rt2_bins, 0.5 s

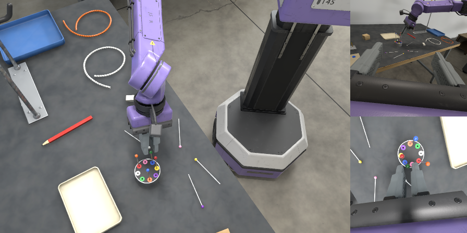R 539 -502 110, 34 -2 -94, 43 -89 17, 15. L 520 25 274, 0 -100 -7, -100 0 -1, 94. Camera 845 -414 785, -51 -4 -86, -10 100 1

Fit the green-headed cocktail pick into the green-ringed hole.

0 128 128 128 128 128 128 255 128 128 128 128 128 128 0
